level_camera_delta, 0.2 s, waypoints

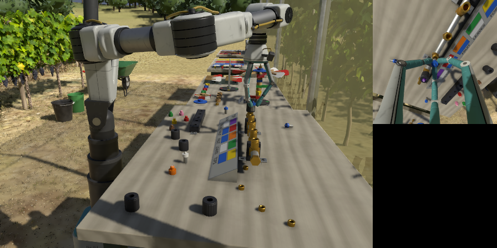R 235 258 1011, 0 100 0, -98 0 18, 14, tips 0 -14 199, 11 7 200, -13 7 199. Base. Camera 387, 0 31 95, 100 0 0

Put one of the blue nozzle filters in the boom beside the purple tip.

R498504500500500500486t500506498i491495497m510494497 B500500500
